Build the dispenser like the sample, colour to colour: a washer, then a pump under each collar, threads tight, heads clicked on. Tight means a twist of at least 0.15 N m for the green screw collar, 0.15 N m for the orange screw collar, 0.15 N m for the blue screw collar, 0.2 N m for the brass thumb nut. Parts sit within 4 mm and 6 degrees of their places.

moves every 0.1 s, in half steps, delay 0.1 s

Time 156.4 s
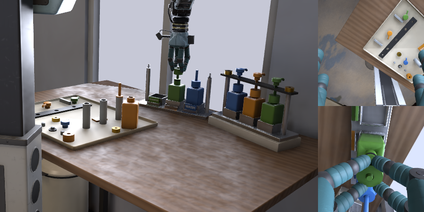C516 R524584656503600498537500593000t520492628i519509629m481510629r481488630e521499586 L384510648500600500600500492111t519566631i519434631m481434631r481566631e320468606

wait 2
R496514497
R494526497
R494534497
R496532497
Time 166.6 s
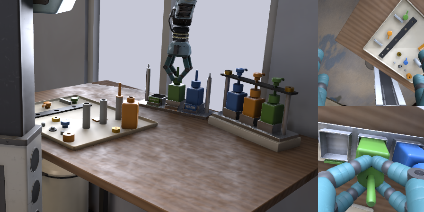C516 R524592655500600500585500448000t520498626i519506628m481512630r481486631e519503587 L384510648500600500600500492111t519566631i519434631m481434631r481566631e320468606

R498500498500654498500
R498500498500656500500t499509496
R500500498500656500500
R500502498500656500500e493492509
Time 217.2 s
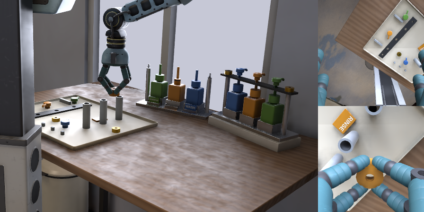C516 R476589597500600500600500504001t520491627i519509628m481508627r481489629e534499564 L384510648500600500600500492111t519566631i519434631m481434631r481566631e320468606

R607454630502426500500
R607456628502426500500
R607458630502424498500
R605460630502424498500e485480542
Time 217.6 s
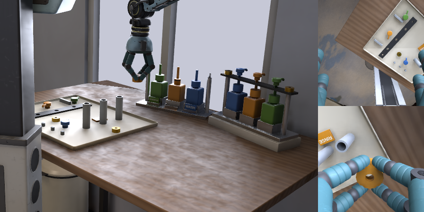C516 R493582618499600500591501543001t520491627i519509628m481508627r481489629e535495563 L384510648500600500600500492111t519566631i519434631m481434631r481566631e320468606

R607462632500424498500
R607466632500424498500
R607470632502424498500
R603476628502426498500
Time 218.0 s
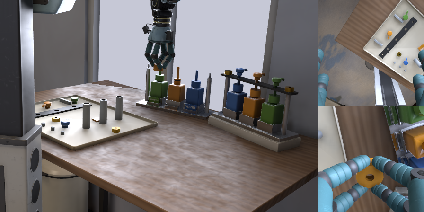C516 R510577640499600499566501575001t520491627i519509628m481507627r481489629e531493572 L384510648500600500600500492111t519566631i519434631m481434631r481566631e320468606

R588486609502436498500
R568498584502450498500
R541504551502468498500
R521504523
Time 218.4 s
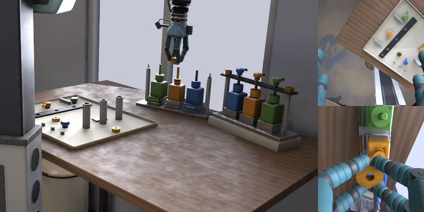C516 R523575655499600500541501591001t520491627i519509628m481507627r481489629e524495582 L384510648500600500600500492111t519566631i519434631m481434631r481566631e320468606

hold
hold
hold
hold
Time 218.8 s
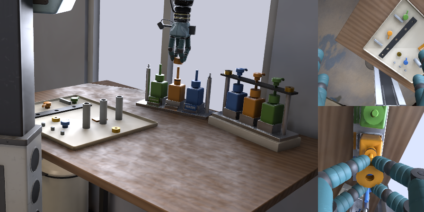C516 R524575656500600500538500592001t520491627i519509628m481507627r481489629e523496583 L384510648500600500600500492111t519566631i519434631m481434631r481566631e320468606

hold
hold
R496500497
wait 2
R503510496
R507522495
R507534495
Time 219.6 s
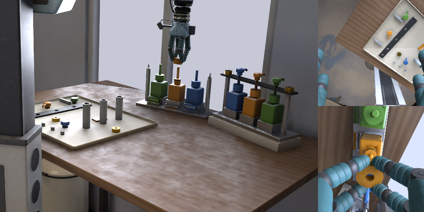C516 R524576656500600500538500592001t520491627i519509628m481507627r481489629e523496583 L384510648500600500600500492111t519566631i519434631m481434631r481566631e320468606

R505540495
R501542496
R498540498
R498528498
